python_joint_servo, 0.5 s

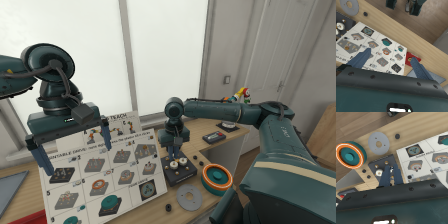R joints 103 78 -98 121 95 -93 66, 366 -336 213, 0 0 -100, 39 92 0, 11. L joints 110 2 -82 78 -72 102 -100, 412 -65 356, 0 0 -100, 0 100 0, 110. Torso joints 391. Base. Camera 97 -62 574, 68 -62 -40, -67 -74 0
right.servo_j([1.801, 1.353, -1.707, 2.112, 1.661, -1.621, 1.154])
right.gripper.move(0.011)
left.servo_j([1.924, 0.033, -1.437, 1.365, -1.249, 1.777, -1.750])
left.gripper.move(0.110)
torso.move(0.391)
base.move(0.000, 0.000, 0.000)

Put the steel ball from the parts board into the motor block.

right.servo_j([1.758, 1.355, -1.722, 1.991, 1.622, -1.583, 1.115])
right.gripper.move(0.009)
